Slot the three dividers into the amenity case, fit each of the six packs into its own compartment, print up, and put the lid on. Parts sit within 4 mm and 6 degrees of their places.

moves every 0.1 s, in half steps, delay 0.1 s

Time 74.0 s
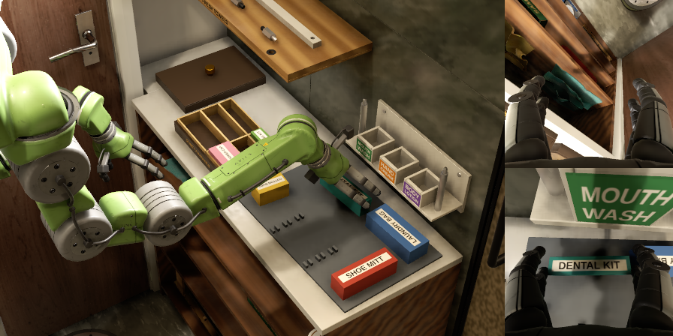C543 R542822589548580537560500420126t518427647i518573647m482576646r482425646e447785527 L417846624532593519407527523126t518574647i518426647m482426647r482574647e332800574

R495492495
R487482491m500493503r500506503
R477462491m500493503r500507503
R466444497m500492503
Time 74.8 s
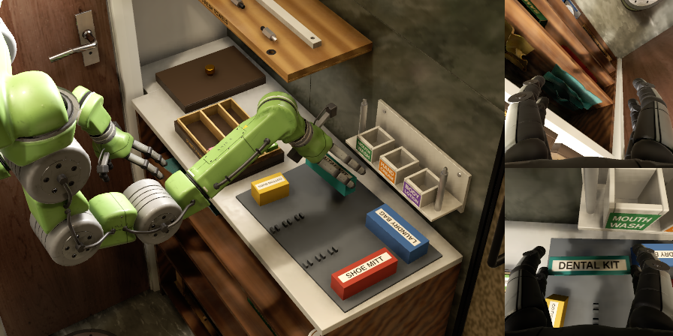C543 R532808594550578537560500420126t518427647i518573647m482575646r482425646e442784528 L417846624532593519407527523126t518574647i518426647m482426647r482574647e332801574

R442488582505502495500r500510503
R435490579505502495500
R430492575506504493500m500490503r500510503
R426494573506504493500
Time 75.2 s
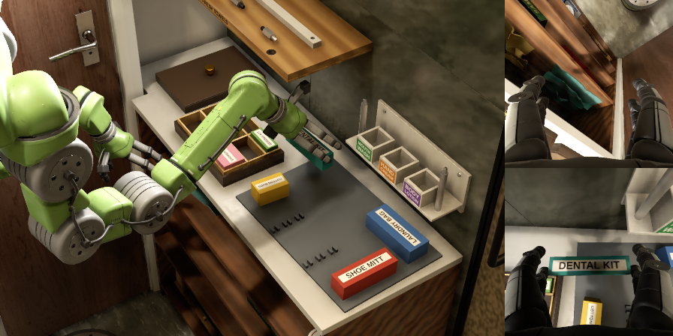C543 R520806611554575538558500419126t518427647i518573647m482575646r482426646e437784534 L417846624532593519407527523126t518574647i518426647m482426647r482574647e332801574

R424498570506502493500r500510503
R426498573506502493500m500490503
R426502573505502495500m500489503r500511503
R426504573505502495500m500489504
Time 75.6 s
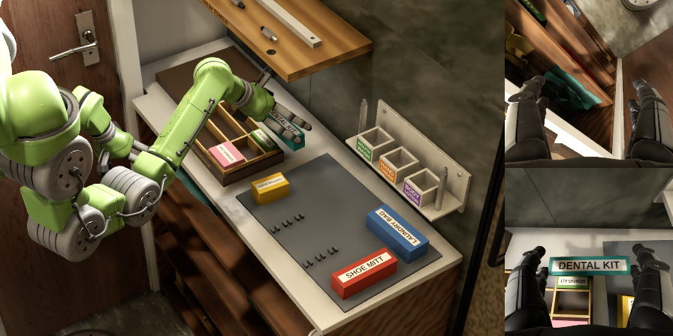C543 R505806627559571539556500417126t518427647i518573647m482574646r482426646e430785539 L417846624532593519407527523126t518574647i518426647m482426647r482574647e332801574

R426508571504502493500r500511504
R426506571506502493500m500489504
R429508567505502495500m500488504r500511504
R434510562505502495500r500512504
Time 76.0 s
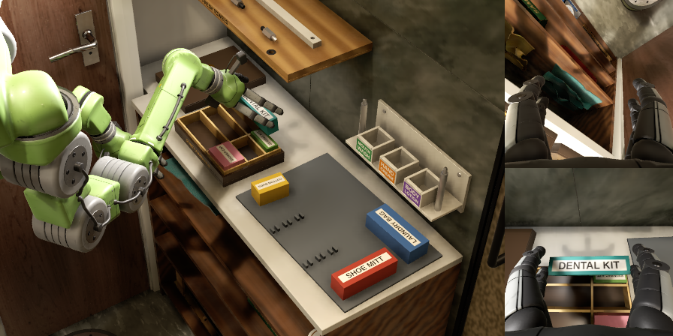C543 R488808645563566540554500416126t518427647i518573647m482574646r482426646e423784549 L417846624532593519407527523126t518574647i518426647m482426647r482574647e332801574

R447512548m500488504
R463512533503500496500
R480508516m500487504r500513504
R493508505
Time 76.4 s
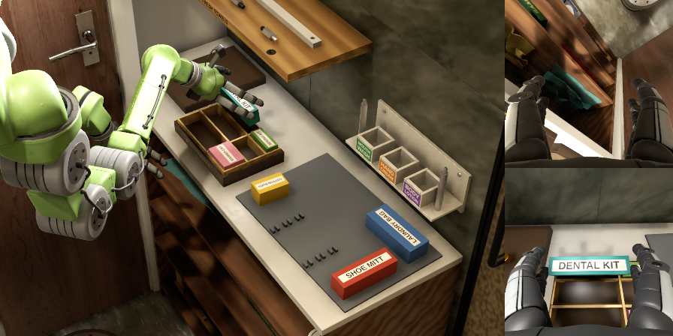C543 R480810653565564540553499415126t518427647i518573647m482574646r482426646e420783554 L417846624532593519407527523126t518574647i518426647m482426647r482574647e332801574

R498506500502500500500
R500504498
Rm500487504r500514504
hold
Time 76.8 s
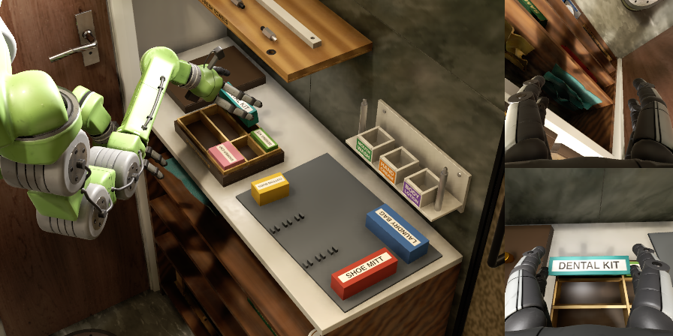C543 R480811653565564541553500415126t518427647i518573647m482574646r482426646e420783554 L417846624532593519407527523126t518574647i518426647m482426647r482574647e332801574

Rm500486504
Rr500514505
hold
Rm500486505
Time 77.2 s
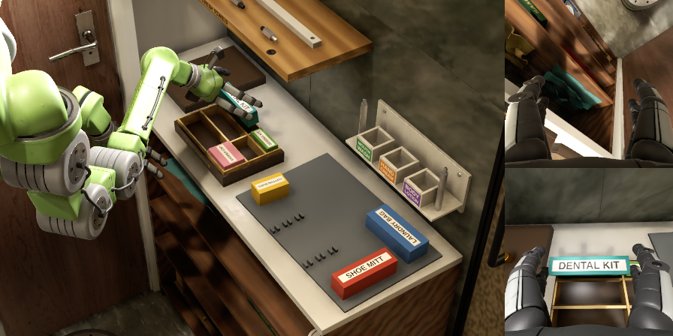C543 R480811653565564541553500415126t518427647i518573647m482574646r482426646e420783554 L417846624532593519407527523126t518574647i518426647m482426647r482574647e332801574

Rr500515505
R499498496
hold
Rm500485504r500515504
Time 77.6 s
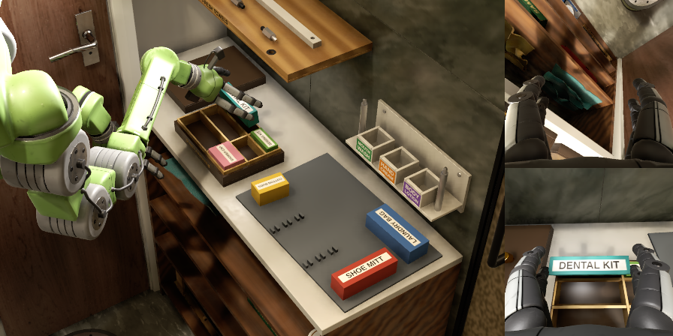C543 R480811653565564541553500415126t518427647i518573647m482574646r482426647e420784553 L417846624532593519407527523126t518574647i518426647m482426647r482574647e332801574

hold
Rr500516504
R500500498
R498502498502500498500m500484505
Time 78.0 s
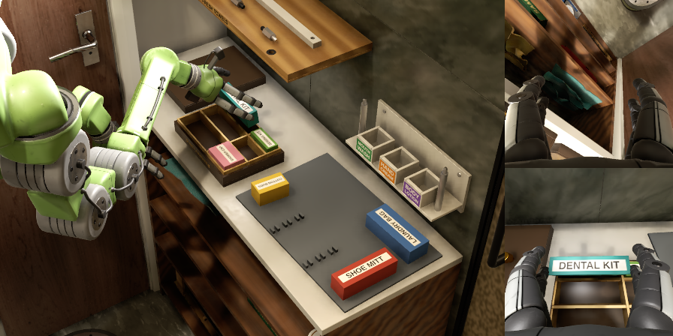C543 R480811653565564541553500415126t518427647i518573647m482574646r482427646e420784553 L417846624532593519407527523126t518574647i518426647m482426647r482574647e332801574

R499506496
R499508496
R498510498502500500500
R498510498
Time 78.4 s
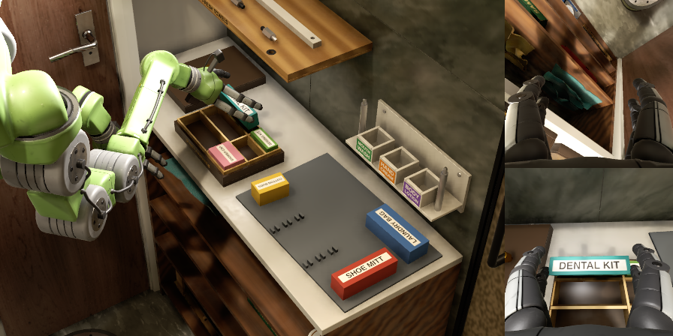C543 R480813653566563542553501415126t518427647i518573647m482574646r482427646e420785553 L417846624532593519407527523126t518574647i518426647m482426647r482574647e332801574

R499512496m500483505r500516505
R497510495
R498510498497500504500
R504508501493500513500
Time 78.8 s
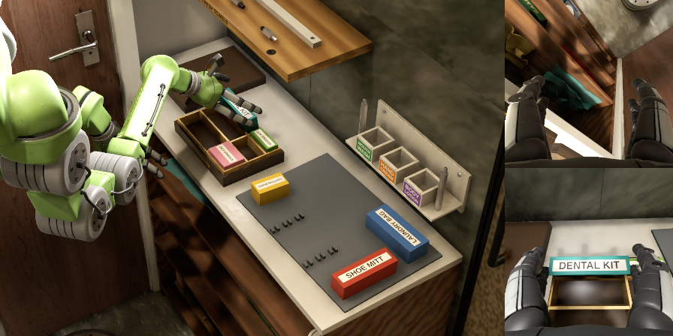C543 R480816653565563542553501415126t518427647i518573647m482574646r482427646e420785552 L417846624532593519407527523126t518574647i518426647m482426647r482574647e332801574

R509510504488500518500m500482505
R509512506485500515500
R505514505484500509500
R500514502489500502500
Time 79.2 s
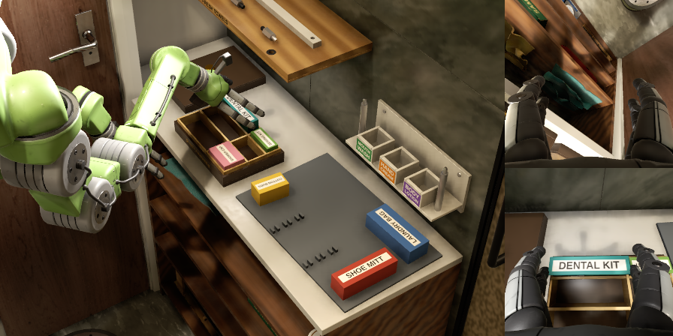C543 R482819654558573535553499415126t518427647i518573647m482574646r482426646e423781557 L417846624532593519407527523126t518574647i518426647m482426647r482574647e332801574

R498510500494500499500
Rm500482505r500517505
hold
hold
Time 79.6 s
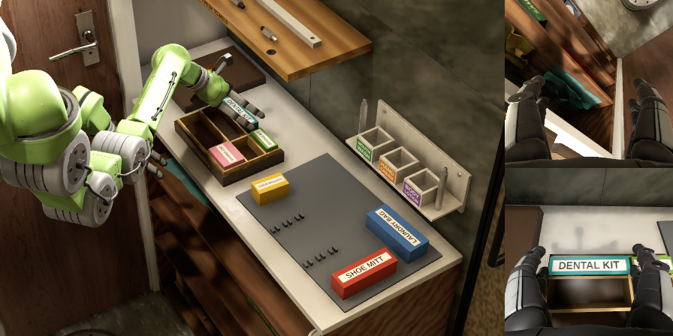C543 R481821654558575532553495415126t518427647i518573647m482574646r482426646e423779560 L417846624532593519407527523126t518574647i518426647m482426647r482574647e332800574

Rt500498499i500501499m500483505r500516505
R500496498t500493497i500507497m500490503r500509503
Rt500490495i500510495m500495501r500504501
R498496498m500497500r500503500
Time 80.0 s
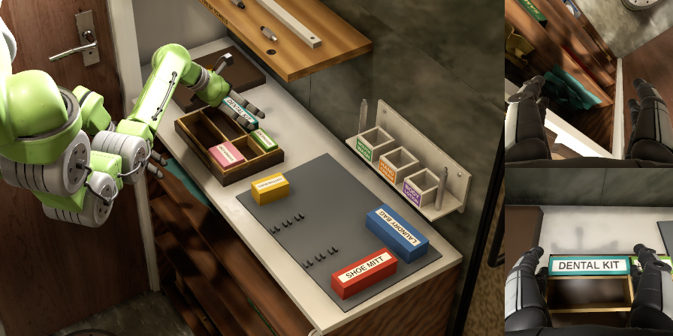C543 R482821654558575532553495415126t518423645i518577645m482574646r482426646e423779560 L417846624532593519407527523126t518574647i518426647m482426647r482574647e332801574

R498494498m500499499r500502499
R498490498m500500499r500500499
R498482498m500502499r500498499
R499476496t500510505i500495503m500492503r500508503
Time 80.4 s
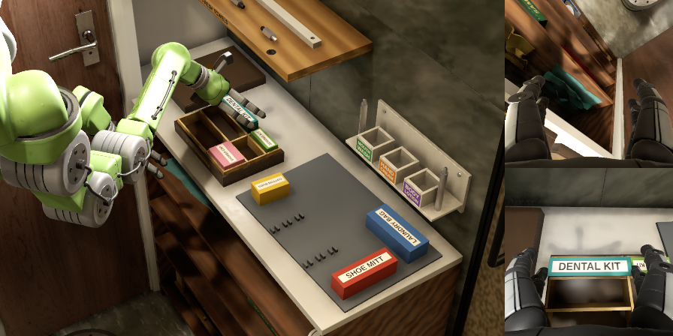C543 R481819654558575532553495415126t518417641i518583642m482575644r482424644e423778560 L417846624532593519407527523126t518574647i518426647m482426647r482574647e332801574

R502462488505504505500t500516505i500489505m500494502r500506502
R506452479510510512500i500486504m500495502r500505502
R512462462516520524500i500487502
R519478447520528533500i500489501m500501500
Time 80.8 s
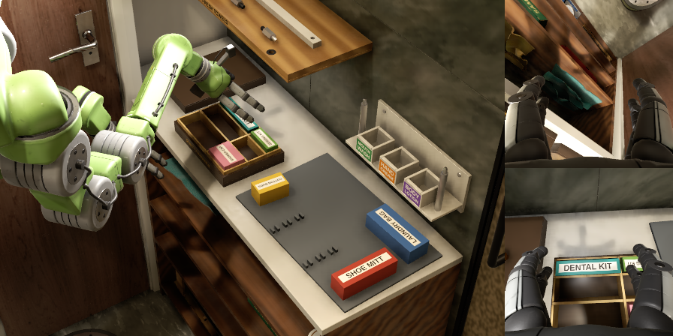C543 R482812652555576533549503413123t518432646i518571646m482569646r482430646e424777559 L417846624532593519407527523126t518574647i518426647m482426647r482574647e332801574

R521488437523534539500t500501500i500489500
R522488431524538544500t500505500i500487500
R523490429523540548500t500509500i500488500e526500460 Le500502500
R525494429521542547500t500509500i500495500
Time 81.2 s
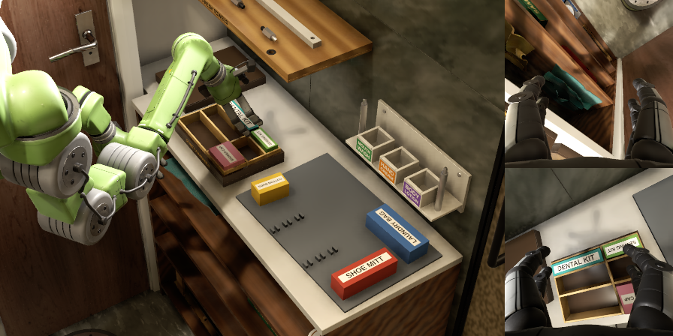C543 R486809638541584535521529407105t518436647i518557646m482570646r482430647e428780551 L417846624532593519407527523126t518574647i518426647m482426647r482574647e332801574

R525496429517544548500t500508500i500496500
R523498427515544548500t500506500
R523496429513544548500t500505500
R523500429509544547500m500499500r500501500
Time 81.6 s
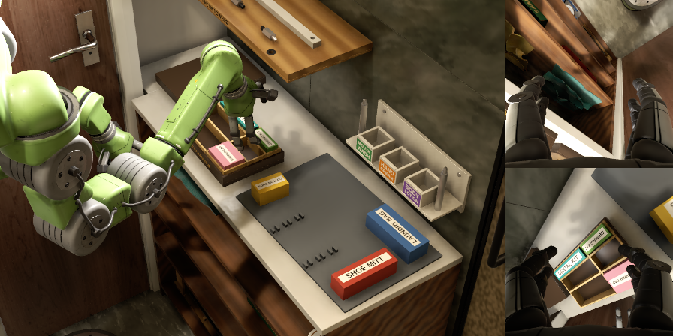C543 R491809622519591538474542413089t518447646i518551646m482570646r482430647e435780541 L417846624532593519407527523126t518574647i518426647m482426647r482574647e332801574

R525500429506544548500t500496501i500493501m500492502r500507502
R525504429505544548500t500494500i500499500m500498500r500502500
R524504431503544547500t500498500m500494500r500506500
R522506431499544547500t500503500m500491499r500510499
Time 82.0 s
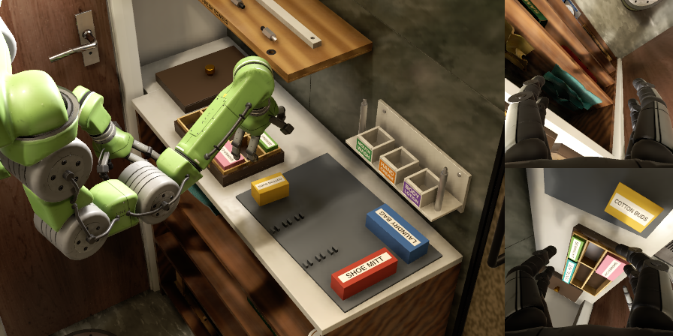C543 R495810607500592539435530430090t518443647i518549647m482566647r482434647e442780535 L417846624532593519407527523126t518574647i518426647m482426647r482574647e332801574

R522506433497542546500t500502500m500489500r500510500
R519508438496538542500t500501500m500489500r500511500
R514508454496528532500t500501500m500496500r500504500
R510510469496520522500m500496500r500504500
